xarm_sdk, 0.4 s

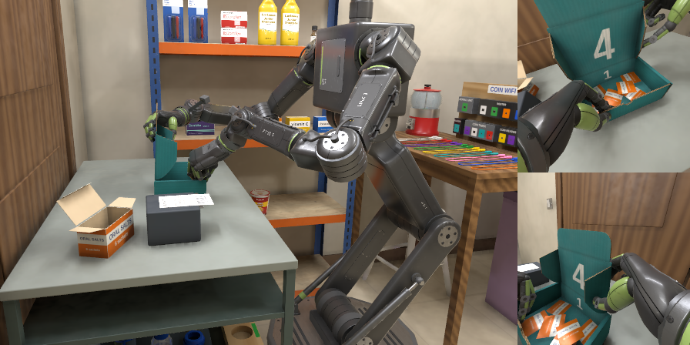R 586 -131 145, 20 73 -65, 80 25 54, 37, tips 13 15 124, 24 73 126, 7 63 125, -10 40 66, -21 40 59. L 472 10 56, -2 -44 -90, -100 6 -1, 0, tips 16 -40 123, 23 -52 126, 7 -51 124, -10 -43 56, -22 -42 51. Base. Camera 593 1127 372, -24 -94 -26, -97 24 2
right.set_servo_cartesian([586.1, -131.0, 145.2, 140.5, -32.5, 131.4])
right.set_gripper_position(331)
right.move_thumb(13.1, 15.5, 124.4)
right.move_index(23.6, 73.3, 125.7)
right.move_middle(6.6, 62.6, 125.5)
right.move_ring(-9.7, 39.9, 66.0)
right.move_little(-21.0, 39.6, 59.2)
left.set_servo_cartesian([472.1, 9.6, 56.2, -179.1, -26.4, -93.9])
left.set_gripper_position(0)
left.move_thumb(15.8, -40.1, 123.5)
left.move_index(23.1, -51.8, 125.7)
left.move_middle(6.9, -51.3, 123.8)
left.move_ring(-9.9, -43.3, 55.7)
left.move_little(-21.8, -41.6, 51.2)
base.move(0.0, 0.0, 0.0)

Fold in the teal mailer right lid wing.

right.set_servo_cartesian([593.6, -125.4, 148.1, 140.5, -32.6, 131.4])
right.set_gripper_position(139)
right.move_thumb(15.1, 26.5, 123.5)
right.move_index(23.7, 64.4, 124.3)
right.move_middle(6.6, 63.3, 124.0)
right.move_ring(-9.7, 40.1, 62.6)
right.move_little(-21.0, 39.6, 57.2)
left.set_servo_cartesian([468.8, 9.6, 46.7, -180.0, -26.0, -93.6])
left.set_gripper_position(2)
left.move_thumb(19.8, -75.2, 103.7)
left.move_index(18.5, -31.7, 115.6)
left.move_middle(4.9, -35.3, 114.9)
left.move_ring(-10.0, -43.5, 55.5)
left.move_little(-21.4, -41.6, 51.2)
base.move(0.1, -0.1, 0.0)
